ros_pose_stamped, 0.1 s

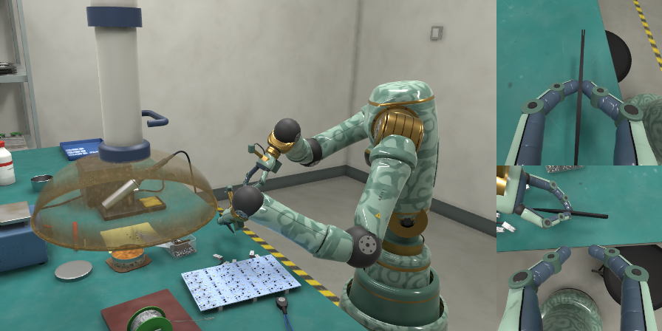R 399 205 108, 45 46 -77, 70 -71 -1, 13, tips 0 -12 96, 0 12 97. L 436 269 38, 46 -64 -62, -81 -59 0, 0, tips 0 6 96, 0 -4 96. Camera 154 1173 481, 24 -92 -30, -97 -25 1
right_pose: {position: {x: 0.3992, y: 0.2048, z: 0.1078}, orientation: {x: -0.869, y: -0.356, z: -0.315, w: 0.133}}
right_gripper: {position: 0.0132}
right_thumb: {thumb_x: 0.0000, thumb_y: -0.0121, thumb_z: 0.0964}
right_index: {index_x: 0.0000, index_y: 0.0121, index_z: 0.0965}
left_pose: {position: {x: 0.4364, y: 0.2686, z: 0.0376}, orientation: {x: 0.801, y: -0.409, z: 0.390, w: 0.200}}
left_gripper: {position: 0.0000}
left_thumb: {thumb_x: 0.0000, thumb_y: 0.0064, thumb_z: 0.0959}
left_index: {index_x: 0.0000, index_y: -0.0045, index_z: 0.0963}

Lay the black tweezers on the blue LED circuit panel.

right_pose: {position: {x: 0.3994, y: 0.2046, z: 0.1077}, orientation: {x: -0.869, y: -0.356, z: -0.315, w: 0.133}}
right_thumb: {thumb_x: 0.0000, thumb_y: -0.0116, thumb_z: 0.0964}
left_pose: {position: {x: 0.4147, y: 0.3148, z: 0.0425}, orientation: {x: 0.830, y: -0.345, z: 0.405, w: 0.170}}
left_thumb: {thumb_x: 0.0000, thumb_y: 0.0033, thumb_z: 0.0938}
left_index: {index_x: 0.0000, index_y: 0.0010, index_z: 0.0940}
